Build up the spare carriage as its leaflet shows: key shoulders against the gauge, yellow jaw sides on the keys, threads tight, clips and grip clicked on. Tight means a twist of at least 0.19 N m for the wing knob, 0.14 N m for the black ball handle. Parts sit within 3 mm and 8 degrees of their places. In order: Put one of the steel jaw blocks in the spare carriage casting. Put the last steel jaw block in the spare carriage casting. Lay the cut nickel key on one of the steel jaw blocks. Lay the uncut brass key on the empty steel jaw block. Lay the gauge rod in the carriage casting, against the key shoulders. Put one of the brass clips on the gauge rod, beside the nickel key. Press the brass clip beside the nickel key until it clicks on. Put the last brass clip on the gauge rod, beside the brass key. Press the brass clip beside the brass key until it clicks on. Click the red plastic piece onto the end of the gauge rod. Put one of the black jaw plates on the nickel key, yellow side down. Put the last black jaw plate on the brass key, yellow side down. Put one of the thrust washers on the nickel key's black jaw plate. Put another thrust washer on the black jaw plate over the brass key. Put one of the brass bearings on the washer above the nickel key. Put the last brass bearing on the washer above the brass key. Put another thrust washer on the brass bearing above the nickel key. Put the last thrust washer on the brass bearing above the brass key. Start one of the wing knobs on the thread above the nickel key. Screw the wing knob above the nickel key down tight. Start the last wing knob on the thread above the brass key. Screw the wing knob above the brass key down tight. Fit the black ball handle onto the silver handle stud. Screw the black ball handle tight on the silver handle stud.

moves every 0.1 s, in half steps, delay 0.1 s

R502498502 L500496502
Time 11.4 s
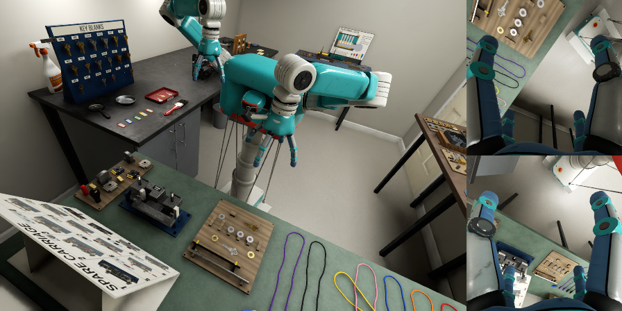C540 R486569459500600500580500440126t500427623i572500623m500572623r428500623e443529516 L539584367500600501419500559126t500573623i573500623m500427623r427500623e604542396

R502492502e487522482 L500492502e501510492
R502478502e473546456 L500478502e499520480
R498468500e471550444 L502468500e498520476
R498468500e482542448 L502468500e495516481
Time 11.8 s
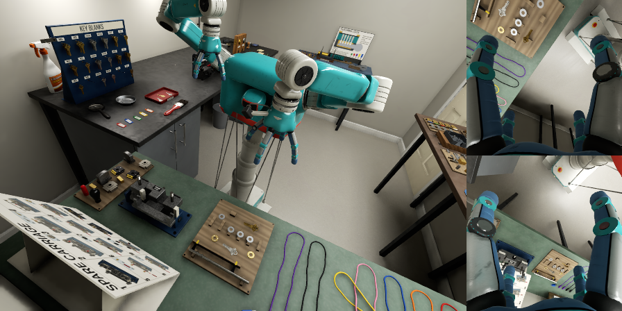C540 R486566459500600500580500440126t500427623i572500623m500572623r428500623e441533512 L539581367500600501419500559126t500573623i573500623m500427623r427500623e604544394

R501478504e493540457 L503478504e494520485
Re497534470 L503492504e495522491
R502498502
hold
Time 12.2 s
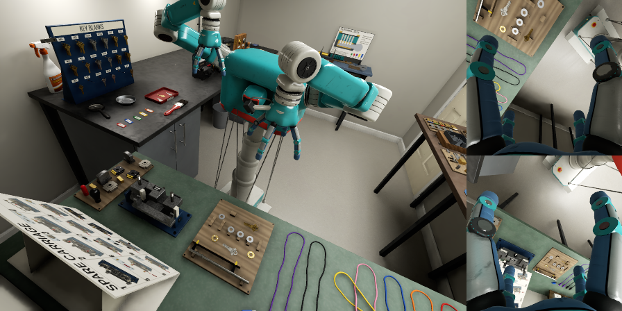C540 R486563459500600500580500440126t500427623i572500623m500572623r428500623e438542503 L540578367500600501419500558126t500573623i573500623m500427623r427500623e603548391

hold
hold
B503500499
B511500497
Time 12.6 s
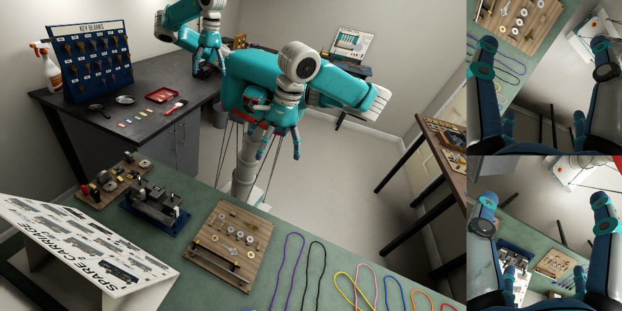C540 R486563459500600500580500440126t500427623i572500623m500572623r428500623e438542502 L539578367500600501419500558126t500573623i573500623m500427623r427500623e603548391

B523500494
B534500490
B544499486
B552499484
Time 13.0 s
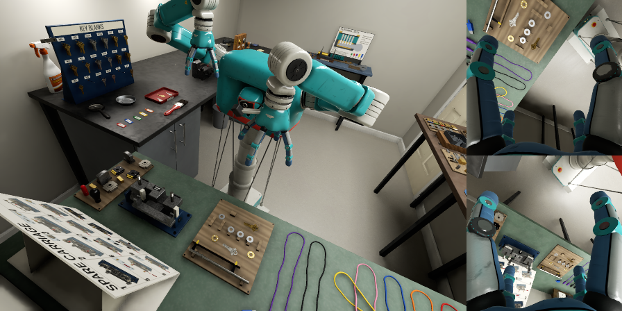C540 R480563453500600500579500439126t500427623i572500623m500572623r428500623e432542496 L533577360500600500420500559126t500573623i573500623m500427623r427500623e596548383

B559498486
B563498486
B564497488
B562497490
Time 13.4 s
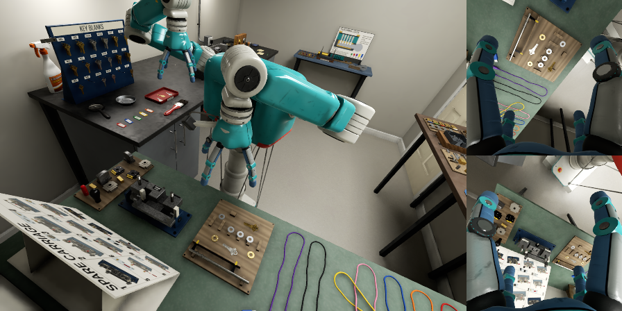C540 R459563434500600500575500434126t500427623i572500623m500572623r428500623e417542483 L506578338500600501423500564126t500573623i573500623m500427623r427500623e574548360

B558497494
L505494505 B552497497
B544496499
B533496504
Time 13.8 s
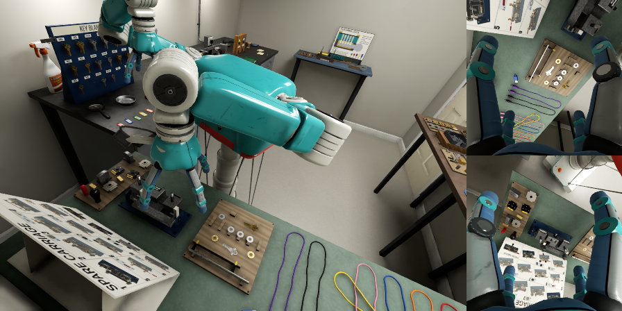C540 R443563421500600500572500431126t500427623i572500623m500572623r428500623e401542470 L485578323501600501427500568126t500573623i573500623m500427623r427500623e551548339

B521496512
hold
B503496520
B501497527
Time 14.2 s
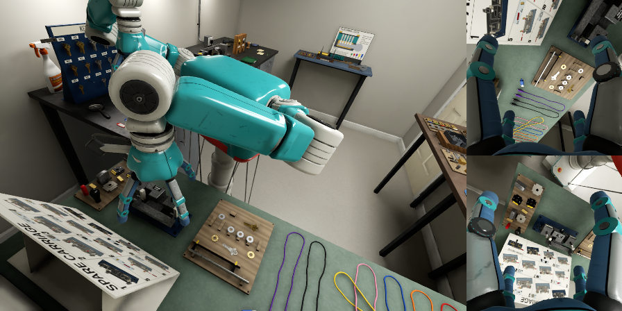C540 R436563414500600500573500431126t500427623i572500623m500572623r428500623e394542463 L479578316501600501426500567126t500573623i573500623m500427623r427500623e544548332

L498498500 B500497542
R499498496 L502500498 B500498553
L506498499 B501500560
B501502562
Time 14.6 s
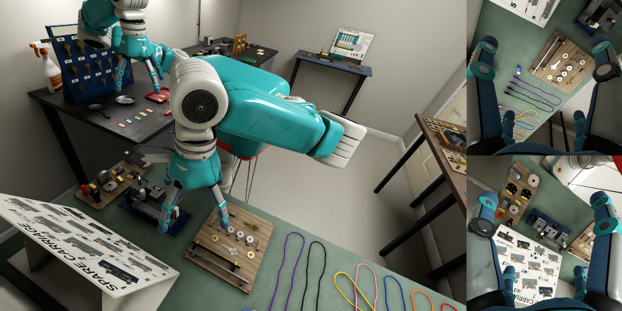C540 R442563405500600500581500442126t500427623i572500623m500572623r428500623e394542450 L497578314500600501418500557126t500573623i573500623m500427623r427500623e557548338

R500498500 B500505559
B500507551
B501509537
B501511519
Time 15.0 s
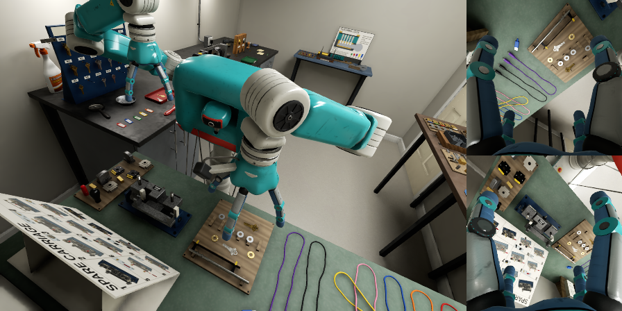C540 R450563395500600500590500456126t500427623i572500623m500572623r428500623e396542431 L520577315500600501410500543126t500573623i573500623m500427623r427500623e576548348

L496498501
R499498506
R501496508
L500496502
